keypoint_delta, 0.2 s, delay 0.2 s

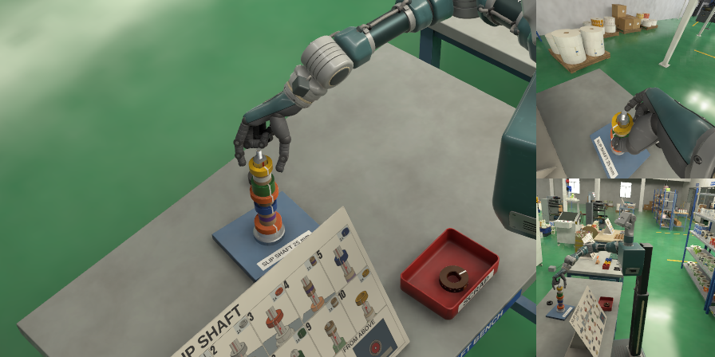R -110 1175 1138, -14 87 -48, -96 1 28, 37, tips 15 11 124, 15 82 125, 7 44 70, -10 41 63, -22 39 56. Base. Camera 1396, -6 73 68, 100 8 0

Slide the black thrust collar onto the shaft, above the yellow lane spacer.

R511501547503499499495499503t500497500i500503500m500500504r500500503l501499502 B500500500
